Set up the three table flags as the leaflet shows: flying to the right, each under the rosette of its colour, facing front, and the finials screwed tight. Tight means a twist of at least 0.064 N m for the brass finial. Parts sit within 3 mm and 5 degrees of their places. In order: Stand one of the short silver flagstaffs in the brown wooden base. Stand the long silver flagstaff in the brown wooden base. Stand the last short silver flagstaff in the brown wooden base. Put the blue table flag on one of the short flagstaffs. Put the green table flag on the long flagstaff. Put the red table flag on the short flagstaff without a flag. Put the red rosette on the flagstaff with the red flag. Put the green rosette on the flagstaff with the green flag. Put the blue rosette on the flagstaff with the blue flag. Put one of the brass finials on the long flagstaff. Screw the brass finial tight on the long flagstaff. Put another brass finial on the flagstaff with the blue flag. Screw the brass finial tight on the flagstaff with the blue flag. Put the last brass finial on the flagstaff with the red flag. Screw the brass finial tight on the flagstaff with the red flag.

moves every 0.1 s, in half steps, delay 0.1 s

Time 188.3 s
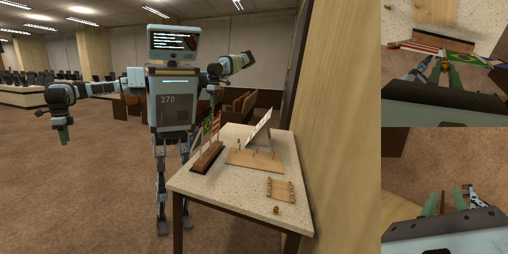C518 R355593445500600500464500593038e334542519 L536562523500600499438500421020e594493572

L500500500502614500500e512524492
L500500500500614500500
L500500500500616500500
L500500500500616500500e508522494
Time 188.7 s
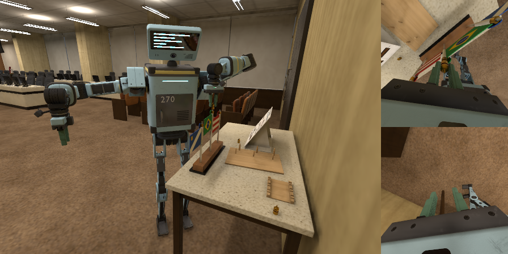C518 R355593445500600500464500593038e334542519 L536562523500600500400500496020e596499570

L500500500500616500500
L500500500500616500500e502518492
L500500500502616498500
L500500500500616498500
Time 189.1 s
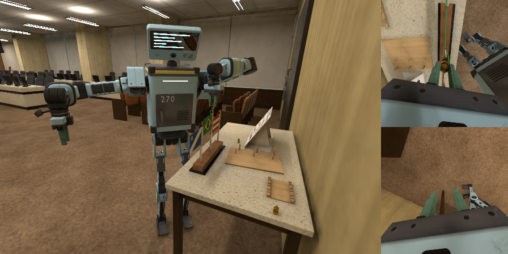C518 R355593445500600500464500593038e334542519 L536562524500600500424500566020e597502569

L500500500500614500500e504518494
L500500500500614500500
L500500500500616500500e504518494
L500500500502616500500
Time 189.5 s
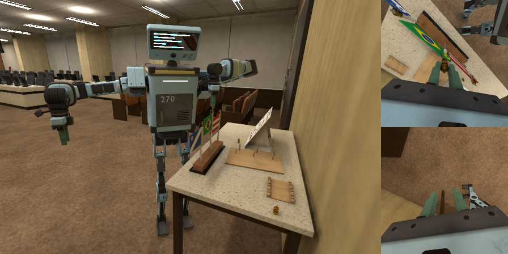C518 R355593445500600500464500593038e334542519 L536562524500600500501500600020e599506567

L500500500502616500500e500514492
L500500498500616500500
L500500500500616500500
L500500500500614498500e502514494
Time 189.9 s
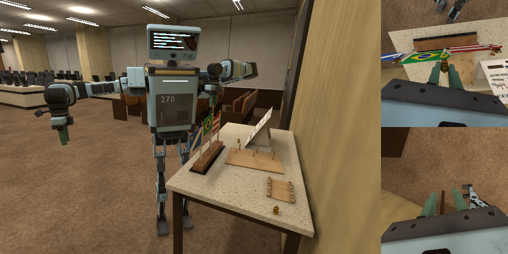C518 R355593445500600500464500593038e334542519 L536562523500600500577500564020e600510566

L500500500500616498500
L498500500500616500500
L500500500502616500500e502514494
L500500500500608498500
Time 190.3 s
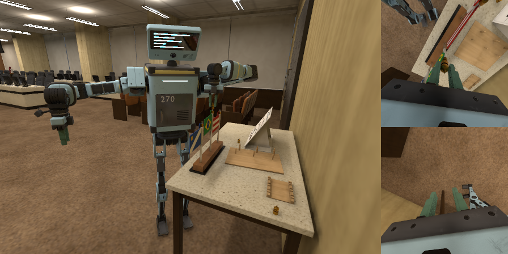C518 R355593445500600500464500593038e334542519 L536562523500600500596500473020e600514564

L500500500500568498500
L500500500500524500500
hold
hold
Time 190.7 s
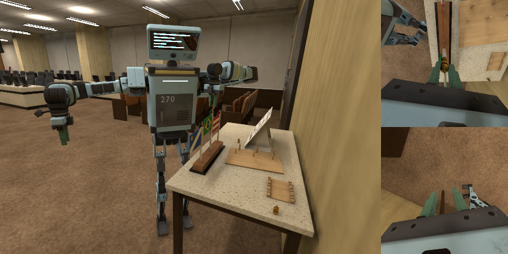C518 R355593445500600500464500593038e334542519 L536562523500600500577500436020e600516564

L500500500500498500509
hold
L500500500500500500500
hold
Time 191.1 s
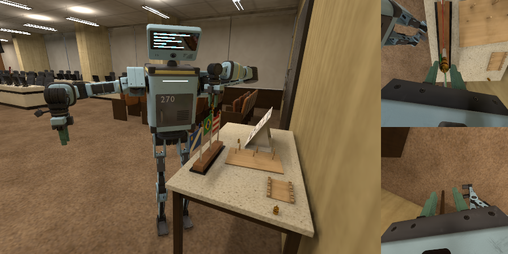C518 R355593445500600500464500593038e334542519 L536562523500600500577500437029e600516564

L500500500500492500500
L500500500500452500500
L500500500500410500500e498482506
L500500500500390500500
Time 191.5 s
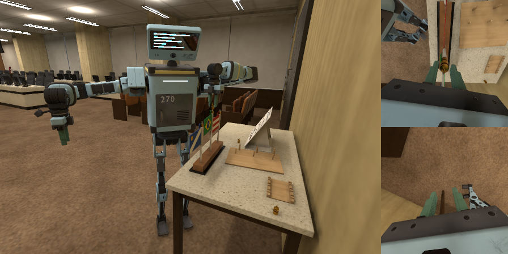C518 R355593445500600500464500593038e334542519 L536562523500600500590500457029e600514564

L500500500500384500500
L500500500500382500500e498482506
L500500500500384500500
L500500500500384500500
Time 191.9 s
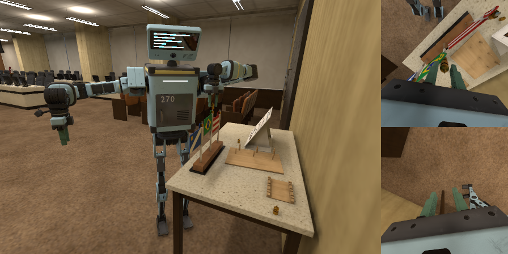C518 R355593445500600500464500593038e334542519 L536562523500600500591500541029e599510565

L500500500498384500500e498480508
L500498500498386500500
L500498500500386502500
L500500500500384502500e496482508
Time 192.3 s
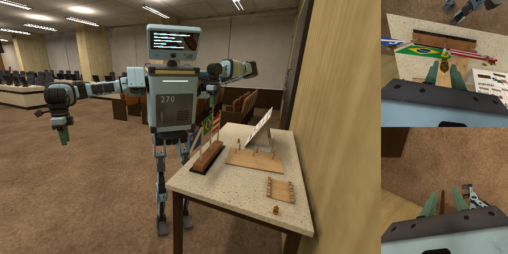C518 R355593445500600500464500593038e334542519 L536562523500600500529500596029e599507567

L500500500500382500500
L500500500498386500500e492476508
L500500500498384500500
L500500502500384500500
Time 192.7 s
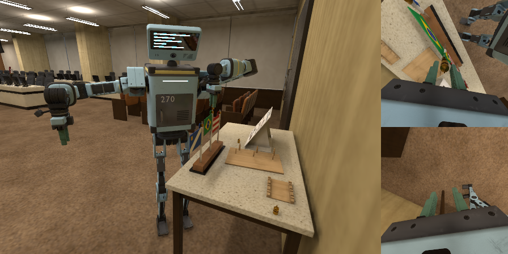C518 R355593445500600500464500593038e334542519 L536562523500600500455500589029e598503568

L500500502500384500500e492478506
L500500500500384500500
L500498500500386500500
L500500500498384500500e490476508
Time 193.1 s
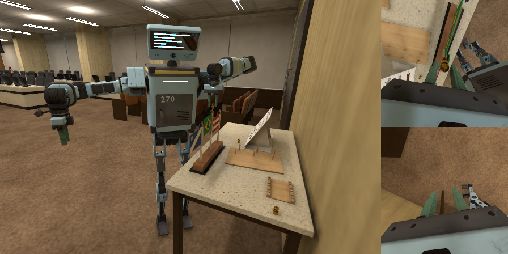C518 R355593445500600500464500593038e334542519 L536562524500600500403500524029e596499569

L500500500498384500500
L500500500500384500500e488474508
L500500500500384500500
L500498498498384500500e486468512
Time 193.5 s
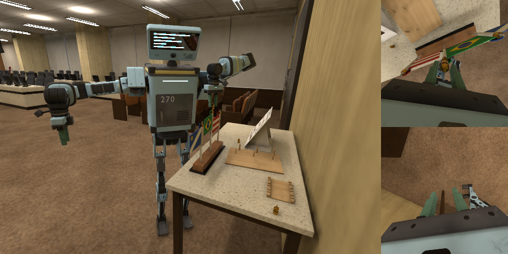C518 R355593445500600500464500593038e334542519 L536562523500600500426500433029e594493571

L500500500500386500500
L500500500500384500500
L500498500500392500497
L500500500500432500500
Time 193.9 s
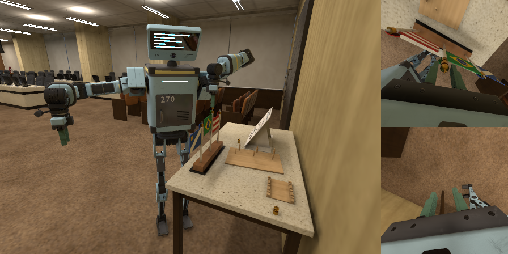C518 R355593445500600500464500593038e334542519 L536562523500600500502500400029e590487573

L500500500500474500497
hold
L502500500500502500497
hold
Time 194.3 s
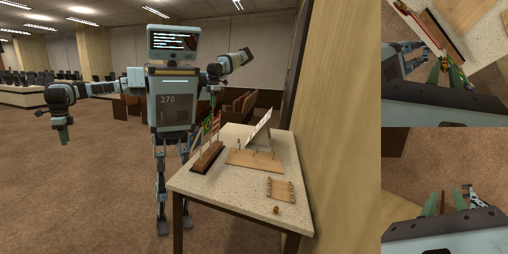C518 R355593445500600500464500593038e334542519 L536562523500600500523500403023e590486573

L500500500500500500497
hold
hold
hold
L500500500500548500500e504508498
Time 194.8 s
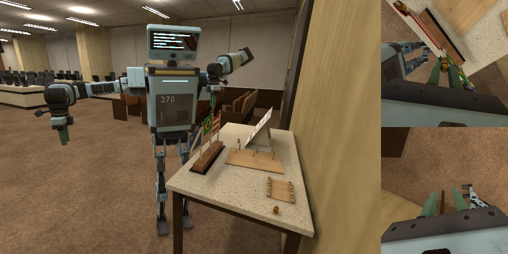C518 R355593445500600500464500593038e334542519 L536562523500600500523500403020e590486573

L500500500500596500500
L500500500500614500500
L500502500502616500500e514528488
L500500500500618500500
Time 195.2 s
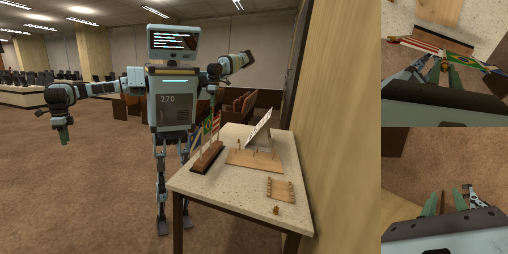C518 R355593445500600500464500593038e334542519 L536562523500600500457500410020e592490572

L500500500500616500500
L500500500500614500500e508522492
L500500500500614500500
L500500500500614500500
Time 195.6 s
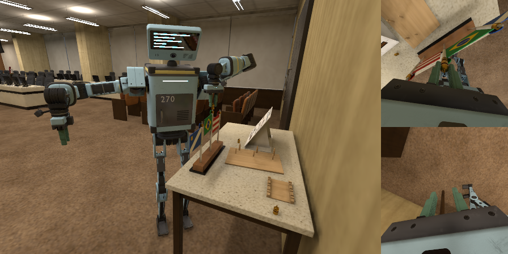C518 R355593445500600500464500593038e334542519 L536562523500600500401500485020e596497570

L500500500502616500500e506518492
L500500500502616498500
L498500500500616500500
L500500500500616500500e506520494
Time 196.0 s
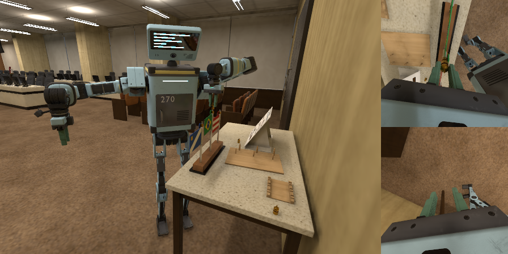C518 R355593445500600500464500593038e334542519 L536562524500600500418500557020e597500569

L500500500500616500500
L500500500500616500500
L500500498500616500500e504518494
L500500498500616500500
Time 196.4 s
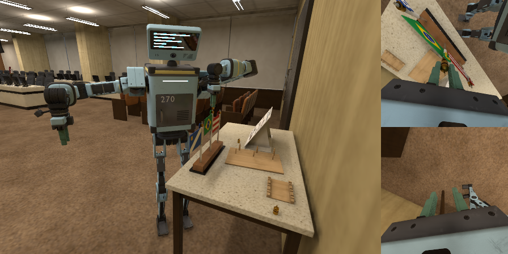C518 R355593445500600500464500593038e334542519 L536562524500600500490500600020e599505567

L500500500500616500500
L500500500500616498500e502514494
L500500500500614498500
L498500500502616500500
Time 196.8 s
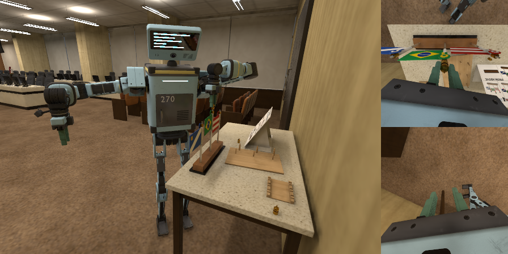C518 R355593445500600500464500593038e334542519 L536562523500600499577500564020e599510566

L500500500502616500500e502516494
L500500500500616500500
L500500500500616498500
L500500500500614498500e502514492
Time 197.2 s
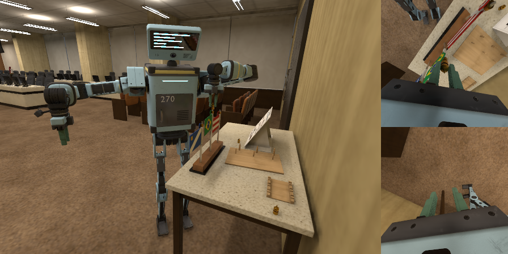C518 R355593445500600500464500593038e334542519 L536562523500600500598500483020e600514564

L500500500500606500500
L500500500500568500500
L500500500500526498500
hold
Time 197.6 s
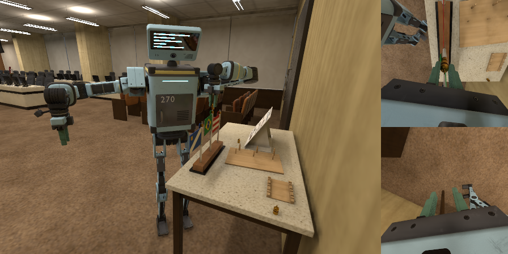C518 R355593445500600500464500593038e334542519 L536562523500600500577500437020e600516564

hold
L500500500500498500509
hold
L500500500500500500500
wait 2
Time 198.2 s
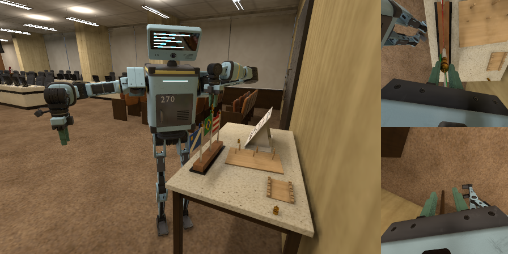C518 R355593445500600500464500593038e334542519 L536562523500600500577500436020e600516563

hold
L500500500500492500500
L500500500500452500500e500488506
L500500500500410500500
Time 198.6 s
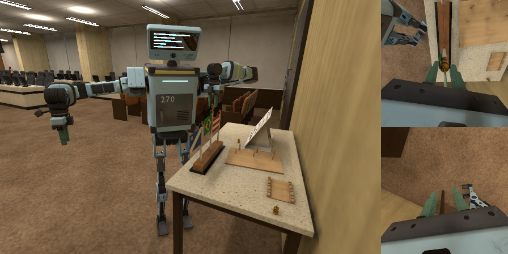C518 R355593445500600500464500593038e334542519 L536562523500600500579500438029e600516563

L500498500498388500500
L500500500500384502500e500482508
L500500500500384502500
L500500500500384500500
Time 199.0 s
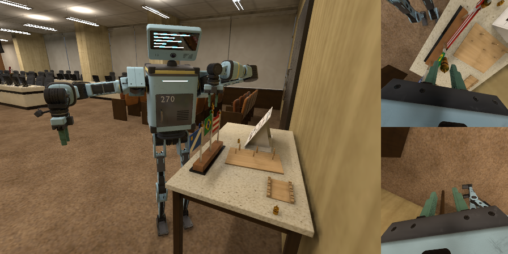C518 R355593445500600500464500593038e334542518 L536562523500600500598500520029e600512565

L500500500500384500500e496480508
L500500500498384500500
L500498500498384500500
L500500500500384500500e496482504
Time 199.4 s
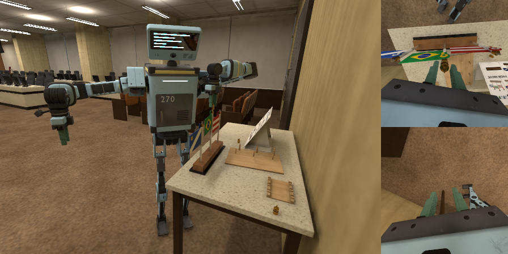C518 R355593445500600500464500593038e334542519 L536562523500600500548500588029e599508566

L500500500500384500500
L500500500500386500500e496480508
L500498500498384502500
L500498500498384500500
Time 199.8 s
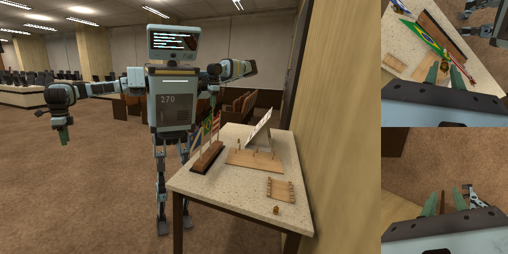C518 R355593445500600500464500593038e334542519 L536562523500600500475500597029e598505567

L500502500500384500500e494478506
L500500500500384500500
L500498500500384500500
L500500500498384500500e492474510
